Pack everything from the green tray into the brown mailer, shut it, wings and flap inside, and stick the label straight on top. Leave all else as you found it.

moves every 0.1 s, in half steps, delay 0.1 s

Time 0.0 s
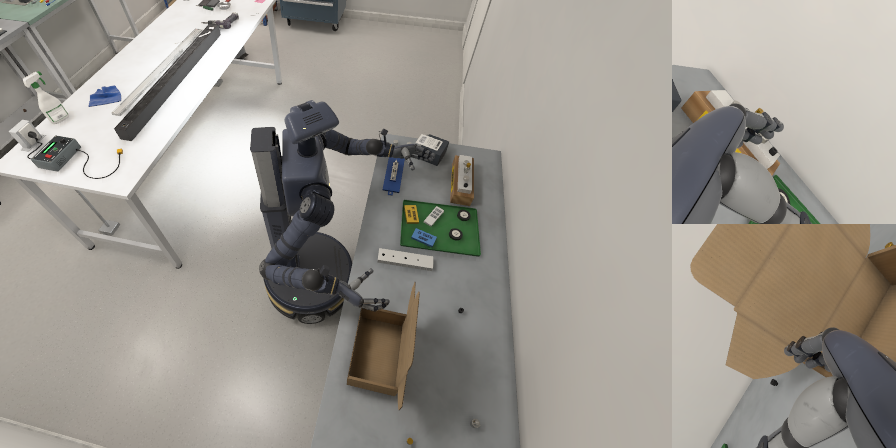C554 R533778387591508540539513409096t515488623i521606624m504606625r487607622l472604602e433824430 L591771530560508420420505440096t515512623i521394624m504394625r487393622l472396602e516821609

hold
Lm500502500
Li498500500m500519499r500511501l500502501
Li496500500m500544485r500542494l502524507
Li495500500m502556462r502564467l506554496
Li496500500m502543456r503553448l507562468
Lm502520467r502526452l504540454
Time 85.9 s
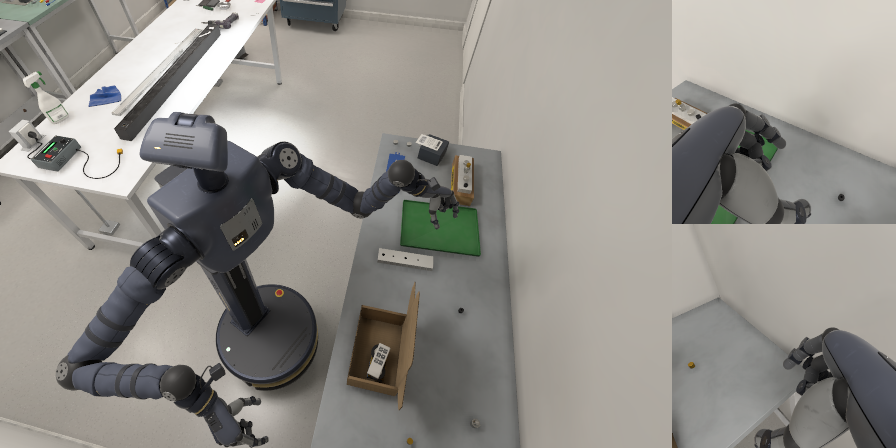C554 R451748283561577520531500405047t515504624i515589626m506543575r490540566l479539560e338737310 L581718413531583454417500444039t515490624i515416626m507456574r490460566l479461560e520749452

Le502498508
Le509486536
Le516474563
Le519466574
Le517460573
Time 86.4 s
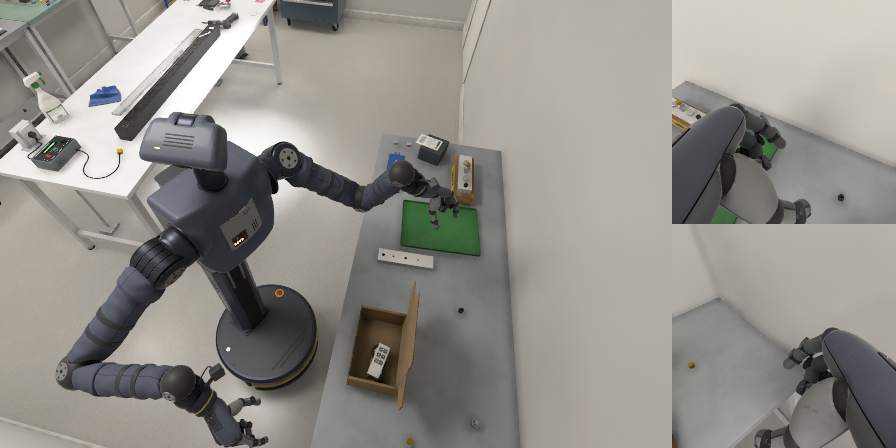C554 R451748283561577520531500405047t515504624i515589626m506543575r490540566l479539560e338737310 L581718413531583454417500444039t515490624i515416626m507456574r490460566l479461560e523744463

Le515454569
Le512450565
Le510446562
L500498500e507442558
Le505446550
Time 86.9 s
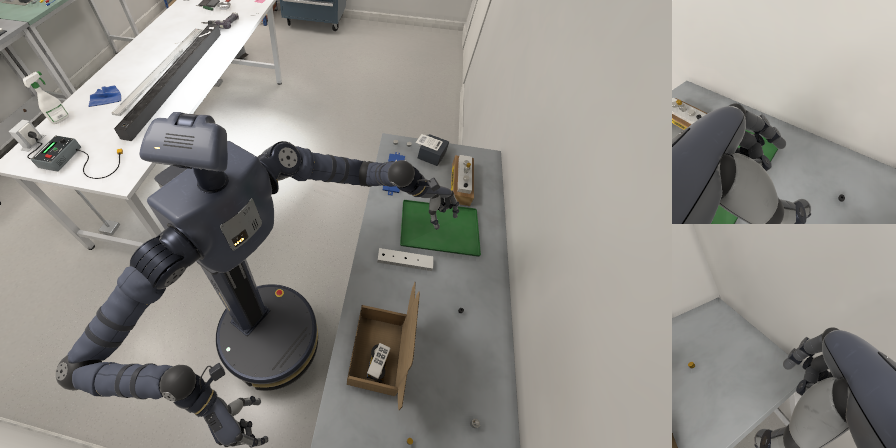C554 R451748283561577520531500405047t515504624i515589626m506543575r490540566l479539560e338737310 L581718413531583454417500444039t515490624i515416626m507456574r490460566l479461560e527730480

Le502464532
hold
hold
hold
hold
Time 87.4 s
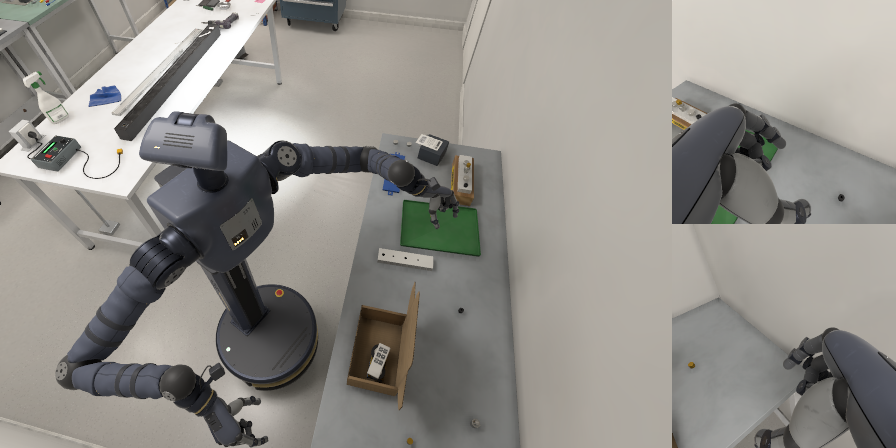C554 R451748283561577520531500405047t515504624i515589626m506543575r490540566l479539560e338737310 L581718413531583454417500444039t515490624i515416626m507456574r490460566l479461560e527725484

R511508509500494500500t500508500i500495500 L491502495501504498500t500495500i500505500
R524516519499488502500t500514500i500489500 L485506486503510495500i500510500
R543530533499480502500i500489500 L475510476503518490500i500504500
R559542545497472501500t500501500i500498500 L465512465504526489500t500496500i500505500
R567548552496466502500t501510499i501490499m500500498r500500499l500500499 L461514460505530487500
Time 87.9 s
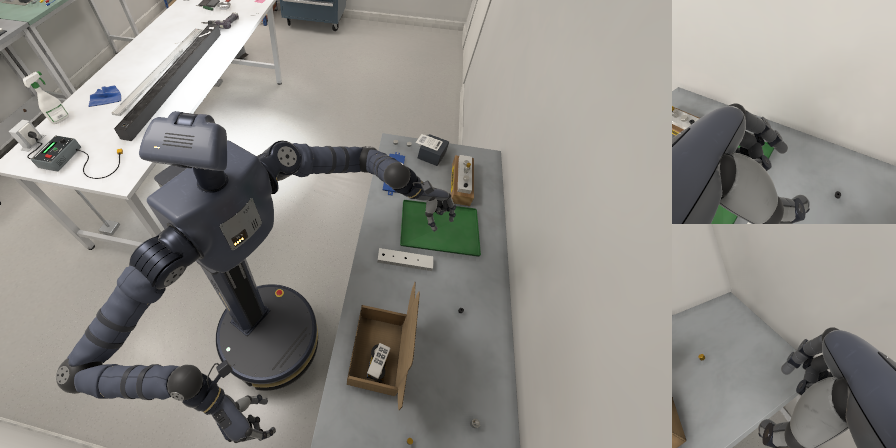C554 R458753289558577526542500409030t515516624i515579626m506543575r490540566l479539560e343737306 L576720409530583452412505453031t515486624i515423626m507456574r490460566l479461560e526727486

R571550556496464502500t500500501i500496500m501500500r500499500l500500499 L459514459504530486500t500497500
R573552557496464502500t500503500r500499500l501500500 L457514458504530486500t500499500i500502500
R575552558496464502500t500508499i500490499m501500500r500500499l501500500 L456514457505532487500t500495500i500507499m500500499r500500499l500500499
R575552558496464502500t500501500i499500500m499500500r500501500 L456516457506532485500t500498500i499500500m500500501r501500500l501500500e494504510
R575552558498464503500m499500500 L456516457505532484500i500499500l501500500
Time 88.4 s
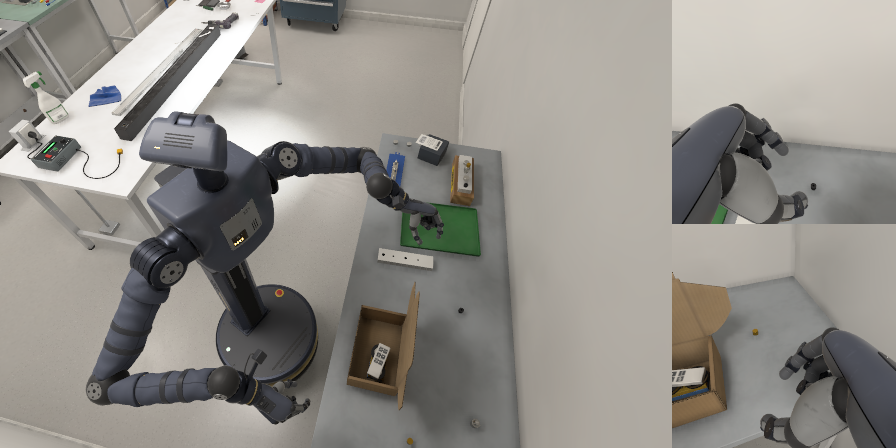C554 R477767304544580541570498428020t515522624i516570625m507543574r490540566l479539559e362748303 L565723397527581448404519481024t515481624i515429625m507456573r490460565l479461559e524729488

R575550558498464503500 L456514457504532486500r500500501l500500501
R576550559496464502500 L458514457504530486500
R576552559496464502500i500501500 L460518453504530486500
R575552558496464502500 L467520450505528487500
R571550556496466502500 L482524445503522490500
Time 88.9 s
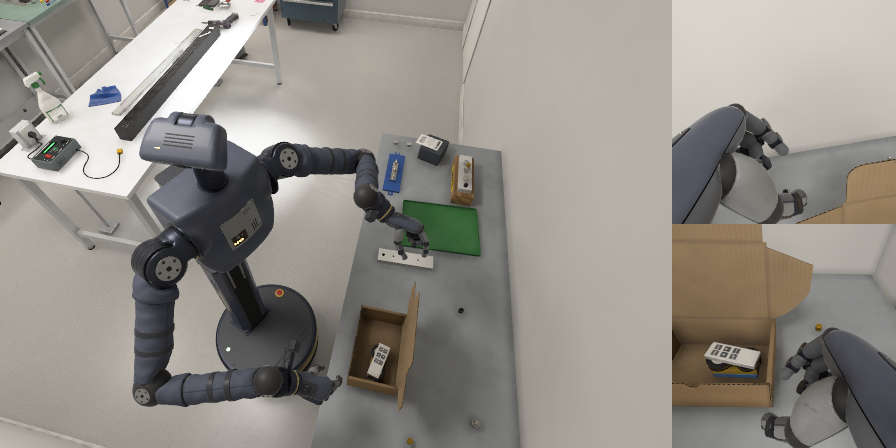C554 R497781321525583551590499456024t515520625i515574625m506543574r490540566l479539559e386756305 L553728385523580445406533510025t515481624i515426626m507456575r490460566l478461560e523733486

R566544553497468501500 L496526444501518494500
R551534540499476502500 L508528447500510496500
R531522526499486502500 L516524454e505516464
R513510513498494499500 L513518466e506508471
L508510479500500500500e503506483
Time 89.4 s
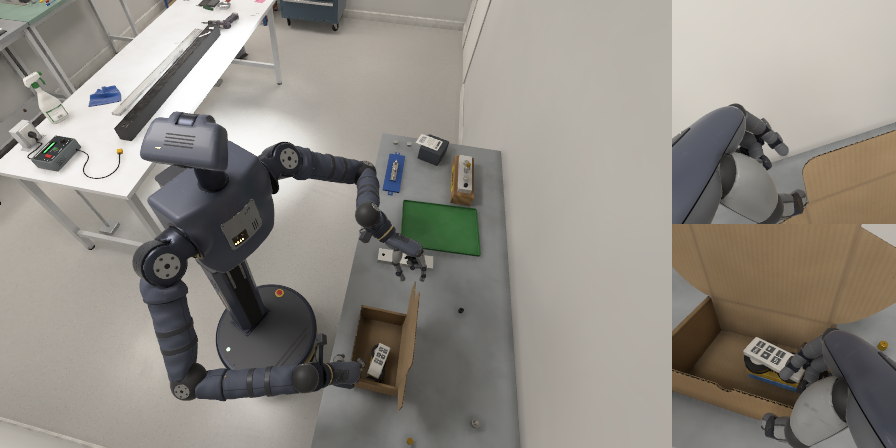C554 R510791332512584553598501478024t515520625i515574625m506543574r490540566l479539559e401758308 L554735371521580444409537520025t515481624i515426626m507456575r490460566l478461560e524738477

L503504490e501506491
R500498500500500500500
R500500500
hold
Rt500505500i500496500 L500502500t500495500i500505500
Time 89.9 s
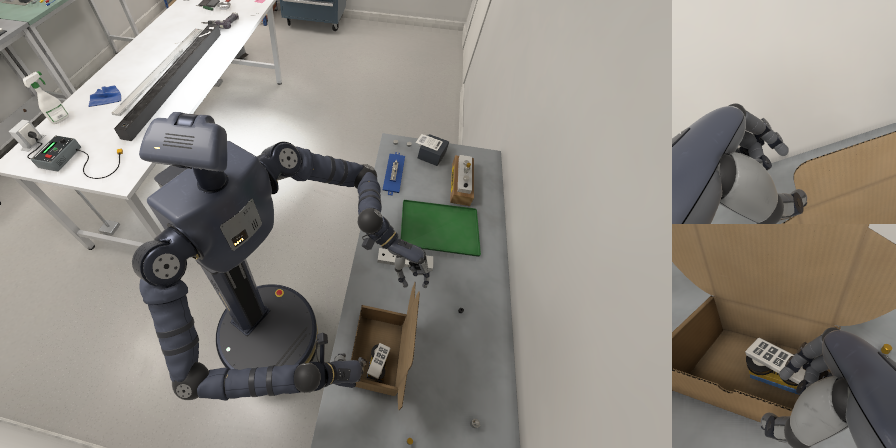C554 R510791332512584553598500478024t515520625i515574625m506543574r490540566l479539559e401758308 L555736369521580444409537520025t515481624i515426626m507456575r490460566l478461560e524739475

R500504504t500506500i500495500 L499506497i500506500
R502510508i500495500 L502512492t500495500
R503520514t500505500i500495500 L505520487t500495500i500506500
R505528519t500505500i500495500 L509528482t500496500i500506500
R504530521t500505500i500495500 L510534480t500496500i500506500
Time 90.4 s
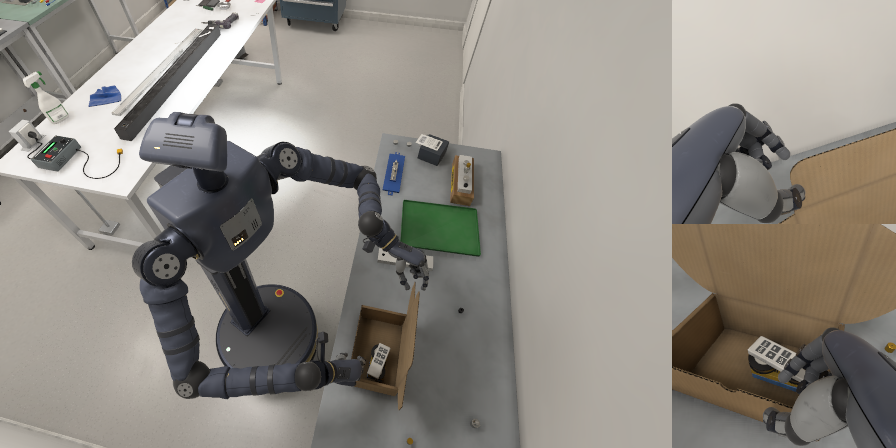C554 R511794334512584553598500478015t515526625i515569626m506543574r490540566l479539559e402760310 L556739366521580444409537520015t515475624i515433626m507456575r490460566l478461560e523741474

R504530521t500505500i500494500 L507532481t500496500i500506500
R501524517t500505500i500494500 L505524484t500495500i501506500
R501514510t499505500i500494500 L503514490i501506500
R501506505t499505500i500494500 L500506496t500495500i501506500
Rt500505500i501494500 Lt499495500i500506500
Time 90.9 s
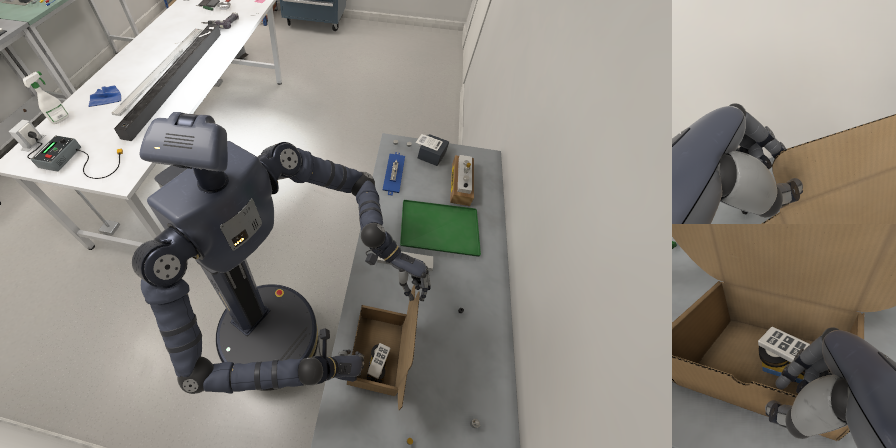C554 R512800338512584553598500478003t515534625i516560626m506543574r490540566l479539559e402762313 L557746362521580444409537520004t515468624i516442626m507456575r490460566l478461560e522744471

Rt500505500i501494500 Lt499495500i500506500
Rt500505500i501494500 L500500500t500495500
Rt500503499i500495499 Lt500499500
Rt501507497i501494497m500500499 Lt501489496i502510496m500500498r500500499l501500499
Rt502514494i503487494m500500497r500500497l500500498 Lt502481493i503517493m500500497r500500497l501500497
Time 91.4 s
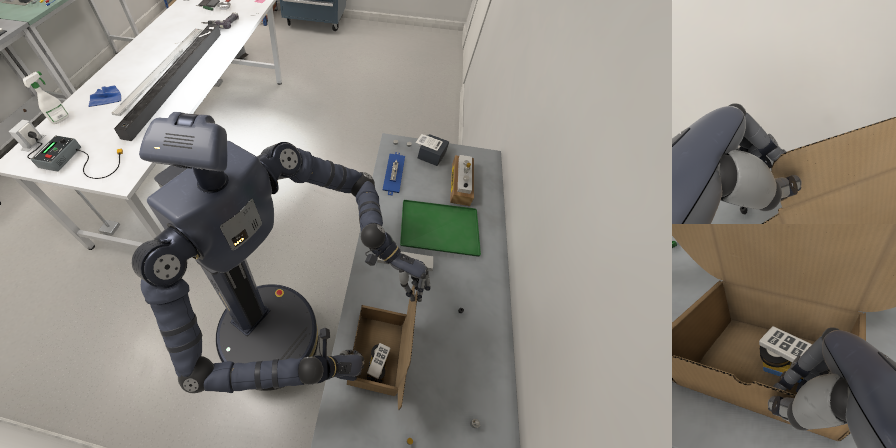C554 R512800338512584553598500478000t515538625i516554626m506543574r490541566l479539559e402762313 L557746362521580444409537520000t515466625i516448626m507456575r490460566l478461560e522744471

Rt502516494i503485493 Lt503474489i504521490
Rt502517494i502485494m500500497r500500497l501500497 Li503518491m500500497r500500497
Rt501515495i501486494m500500497r500500497 Li502516492m500500497r500500497l501500497
Rm500500497l501500498 Li503518491m500500497
Rt501508497i502491497m500500497r500500497l500500498 Lm500500497r500500497
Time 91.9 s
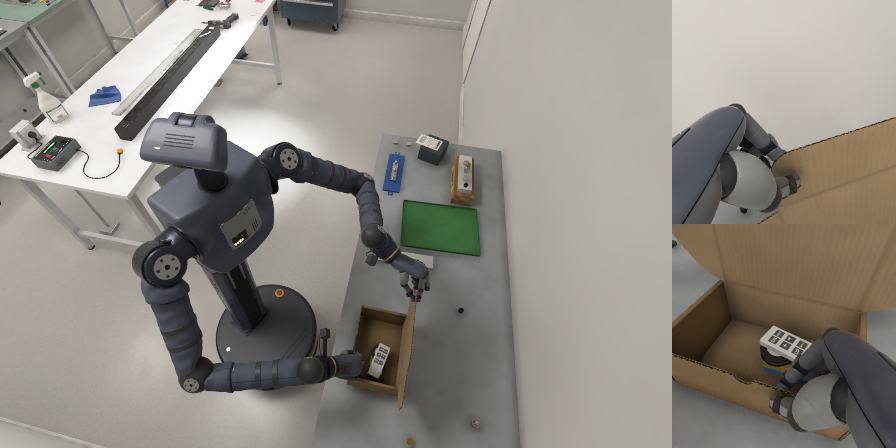C554 R512800338512584553598500478000t515540624i516553625m506544570r490541562l480539556e402762313 L557746362520581444409537520000t515463624i517451625m507456570r490460562l479461556e522744471

Rm500500497r500500497l500500498 Lm500500497r500500497l500500498
Rm500500497l500500498
Rm500500497r500501497l500501498 Lm500500497r500499497l500500498
L499496502
Rm500501498l500501498 Lm500500497l500499498
hold
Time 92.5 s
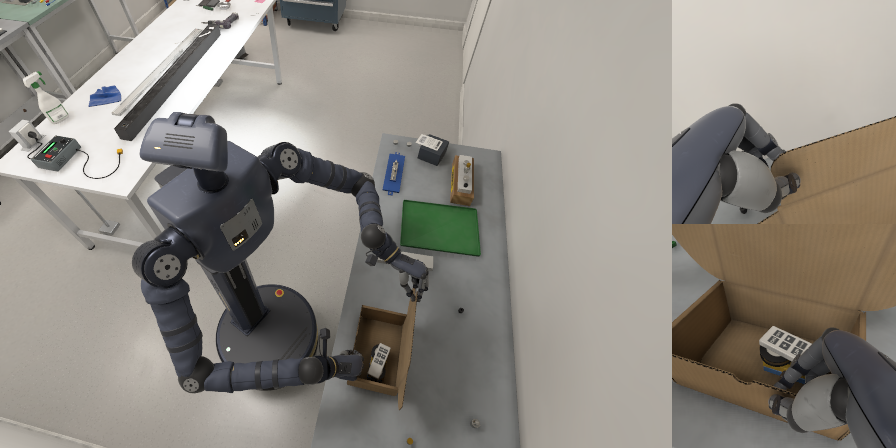C554 R512800338512584553598500478000t515539624i517553625m506544565r490541557l479540553e402762313 L557746362520580444409537520000t515463624i517451625m507456565r490459558l479461553e522744471

Rt501509497m500501498r499501499l500501499 Lm500499498r500499499
hold
R500502500 L497498501499502497500r499499499l500499499
R500506500 L493500503498502492500
L485502505496500484500
R497506501t501512496i501489495r500501499 L477504507494498475500r500498499l500499500
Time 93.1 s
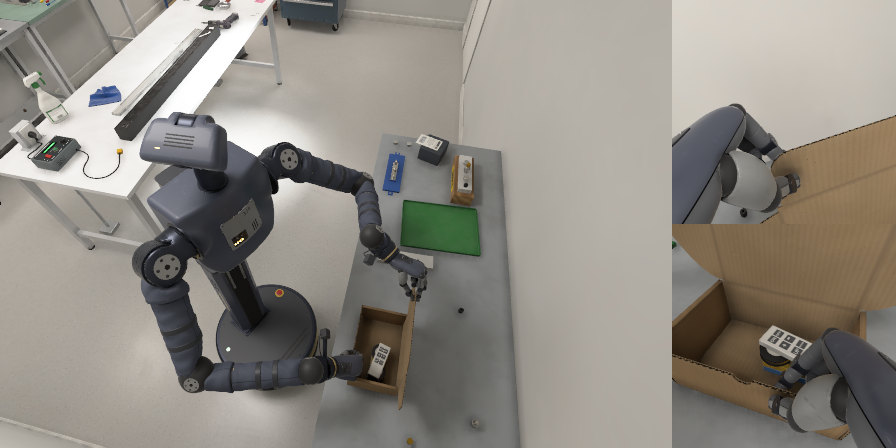C554 R512801338512584553598500478000t516539624i517553625m506545563r490542556l478541551e402762313 L556746363525578443412543520000t515463624i517451625m507455563r490458556l478459551e520745472

Rt501514495i502487494 L471506506492500470500
Rt501516494i502484493 L468508507493500465500e474524520
Rt502517493i503482492 L470508508493500465500e473524519
Rt502519492i503480491 L471510506493500465500e466528517
Rt502520491i504479490 L474512505493500465500e465530516
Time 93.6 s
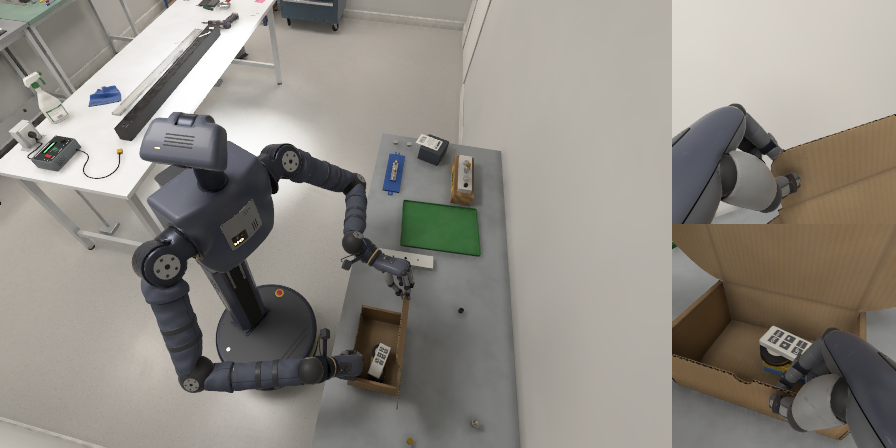C554 R512801338512584553598500478000t516541624i516553625m506545563r490543556l478541551e402762313 L549747364547563438429568516000t516463624i517450625m507455563r490457555l478458551e513752477

L475514506491500464500e466528515
L478516506491498464500
L481518505491498464500
L484520504491500464500
L486522503493500465500
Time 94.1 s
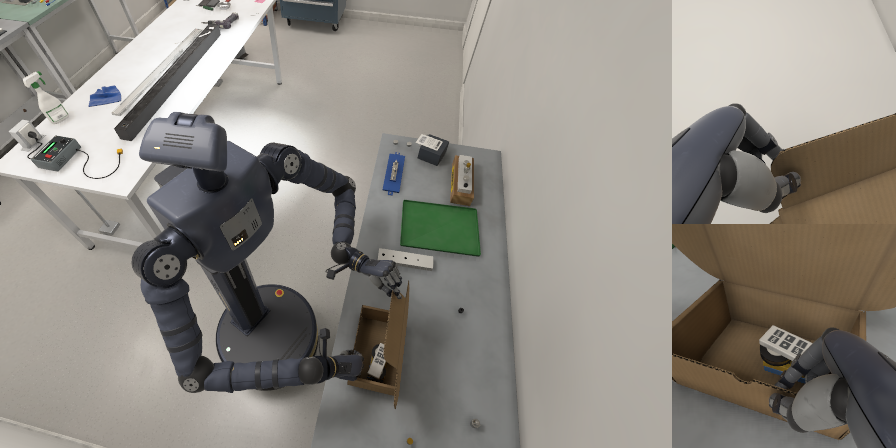C554 R512801338512584553598500478000t516541624i517553625m506545563r490543556l478541551e402762313 L543750366564540434454588510000t516463624i517450625m507455563r490457555l478458551e504759481

L489526503494500464500
L495528501492500463500
L497532501493500465500
L503534499492498467500
L510538499492498467500t502480491i504521490
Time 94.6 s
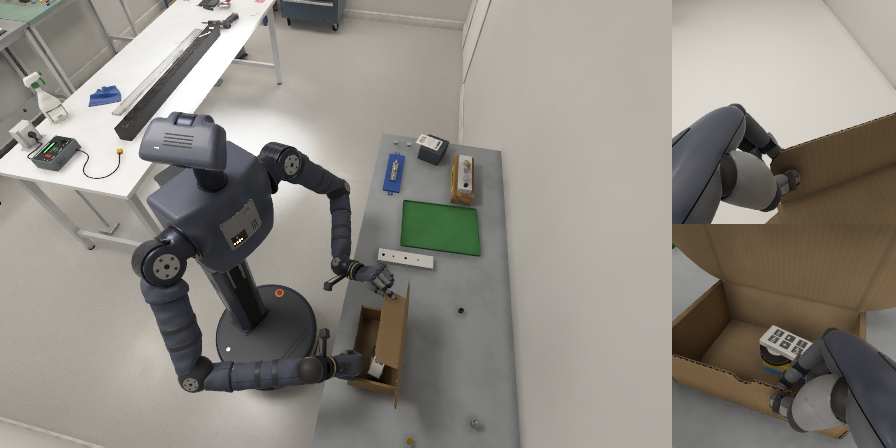C554 R512801338512584553598499478000t516541624i517553625m506545563r490543556l478541551e402762313 L540755366573513432486599503000t516461623i517448625m507455563r490457555l478458551e501763479

L516542496493500468500
L521544496496500472500
L525542494497500477500
L524538495498500485500
L519528495498500492500
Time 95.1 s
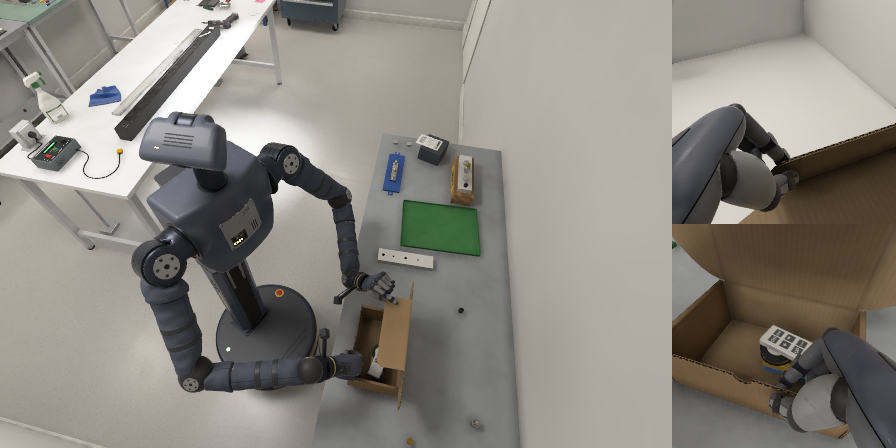C554 R512801338512584553598500478000t516541624i517553625m506545563r490543556l478541551e402762313 L544763365572490432511599497000t515461623i517448625m507455563r490457555l478458551e502764471

L515518498
L510510499502498501500
hold
hold
Rt501510497i502489496 L504502500504498505500t502490497i502511496
R501504498t500499500i500499500 L502496501504498509500t500499500i500501500
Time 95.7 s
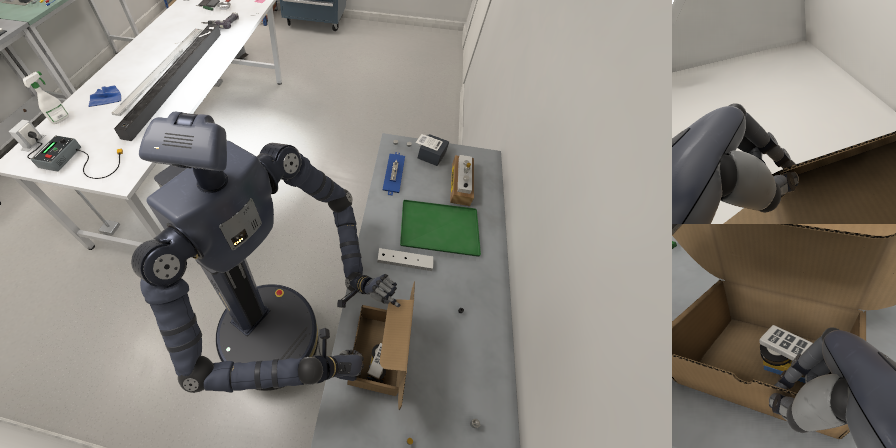C554 R512801338512584553598500478000t516541624i517553625m506545563r490543556l478541551e402762313 L545764365572489432512599497000t514461623i517449625m507455563r490457555l478458551e503764470

Rt500499500i500502500 L498486503503500518500t500501500i500498500
R500502500t500498500i499503500 L498476508506500525500t500503500i499498500
R500500500t500497500i500504500 L499470513509498531500t500505500i500498499
R500496500t500492500i499509500m500500502r500499502l500499502 L502470520509498536500t500509500i498489499m500501503r500501502l500501501
R499492497t499483500i498517500m500497504r500497503l500499504 L505474531506502536500t501516501i498475499m500501507r500504504l501503503e502476552
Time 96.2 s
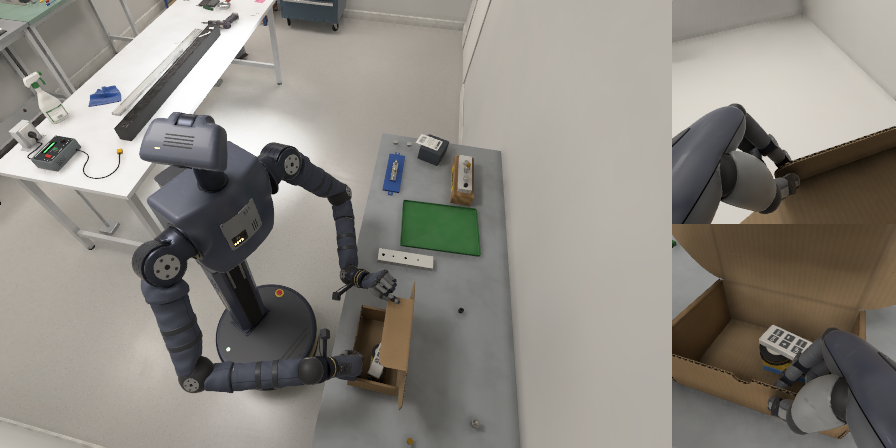C554 R512801338512584553598500478000t516537624i517556625m506545563r490543556l478541551e402762313 L544759367573508432491600503000t514465624i517447626m507455563r490457556l478458551e501762480

R498484492t499484500i498516500m500499507r500498506l500499503 L510480541506504536500t501515501i498470496m500502507r500501505l500502504e507466558
R498472480m500500504r500499504l501499505 L515486546504504537500t500510500i499478496m500501506r500501503l501502506e507464558
R499460467503502499500i500505500m500500506l501499504 L515492546501502538500t500504500i500496500m500500505r500500506e506462552
R502450450508506498500m500500505r500500502l501499504 L517496538499502537500i500506502l501500504
R507448437512510496500i500501500m500500505r500500502l500500502 L517500531495500536500i500508502r500501505
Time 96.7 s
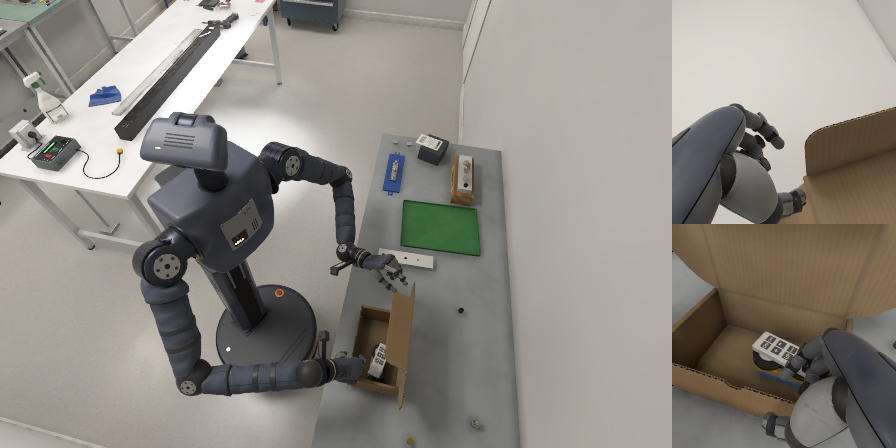C554 R512793333513583554597500477024t515520624i515574625m506543570r490540562l479539557e401758309 L547756378563535431457590507028t515481624i514419624m507457572r490459563l478461557e503752494

R517450424517514491500r500500502l500500502 L516504524490500536500r500500502l500500502
R526450418522516490500r500500502 L517506519490500536500r500500501
R529450412524518491500r500500502 L518508517488498535500m499500501
R532452412524520491500r500500502 L518508517488498535500
R531454413525520489500 L516508516488498535500
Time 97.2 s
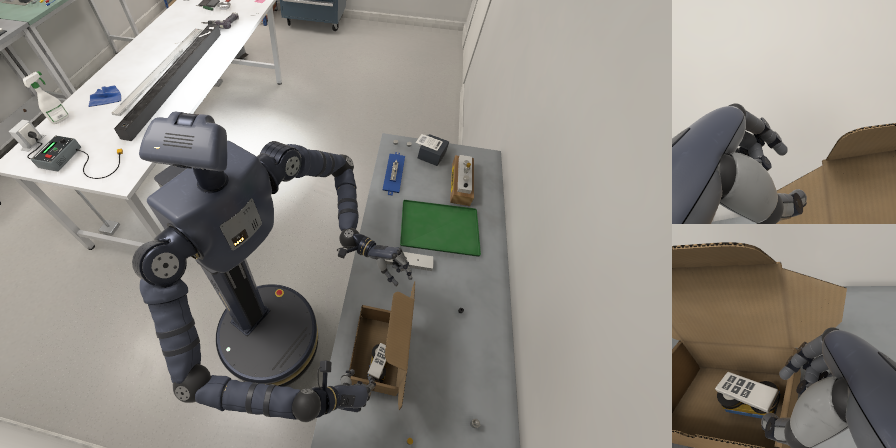C554 R518779311528570566593498463025t515519624i515575625m506543574r490540565l478539560e405754306 L551758384549548427429571499025t515481624i514425625m506456574r490460566l478461560e504747499

R530454415523518488500 L516510516488500535500
R533456422522518490500 L517510515488500535500i500501500
R540462433518516492500 L517510515488498535500e513472513
R548472454513512494500 L517510515488498535500
R551482477509508496500 L518510517488498535500
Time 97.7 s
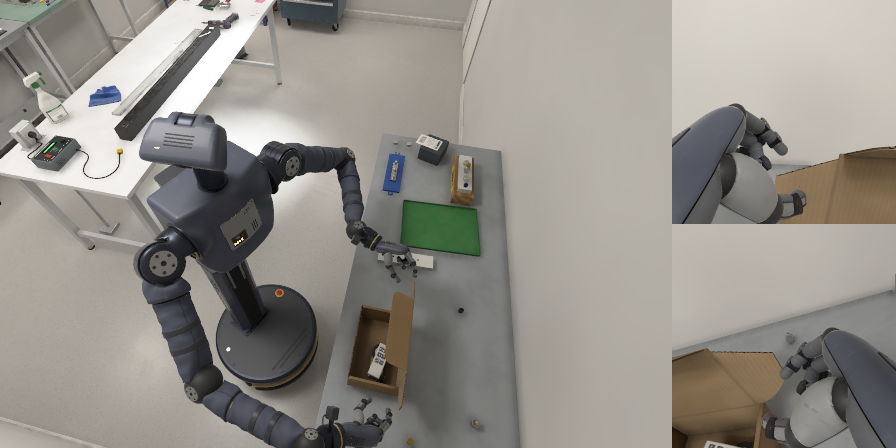C554 R528767290544553573586500448025t515520624i515575625m506543574r490540566l478539560e417748305 L555761388532553421410543492025t515481624i515425625m506456574r490460566l478461560e507740503

R541492494 L518508517488498535500
R527496502 L516508516488500535500
R512500503 L514508515489500533500
L515510514490498532500
L513508510493498524500
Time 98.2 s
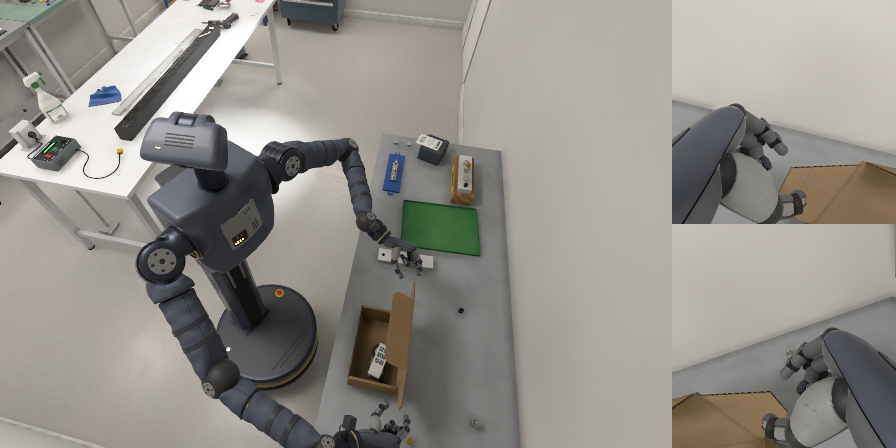C554 R536765289546550573584500446025t515520624i515575625m506543574r490540566l478539560e424745306 L559764392515552416401510488025t515481624i515425625m506456574r490460566l478461560e509733507

L508504507495500513500
L502502504497500505500
L501500503501500503500
hold
L498500499500500500500
